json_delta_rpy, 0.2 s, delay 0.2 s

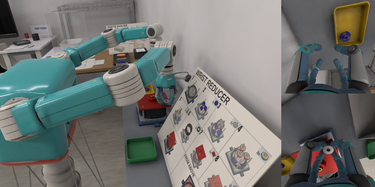R 529 -51 91, 0 0 -100, -93 -36 -1, 20, tips 0 -16 123, 17 0 123, 0 17 122, -16 0 122. L 548 270 111, 0 0 -100, -81 -58 0, 44, tips 0 29 123, 29 0 123, 0 -29 123, -29 0 123. Base. Camera 363 -820 510, 7 90 -43, 99 -11 -8

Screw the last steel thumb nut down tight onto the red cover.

{"right": {"position": {"x": 0.3, "y": -0.3, "z": -0.2}, "rotation": {"roll": -0.1, "pitch": 0.5, "yaw": -25.7}, "grip": 0.04}}
